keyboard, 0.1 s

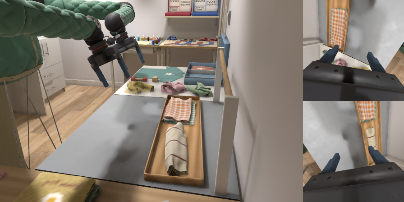R -139 275 896, 42 91 -4, 89 -41 -20, 88. L -88 274 1129, 39 91 -15, -89 42 19, 88. Base. Camera 494, 0 38 93, 100 1 0

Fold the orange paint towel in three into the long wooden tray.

-
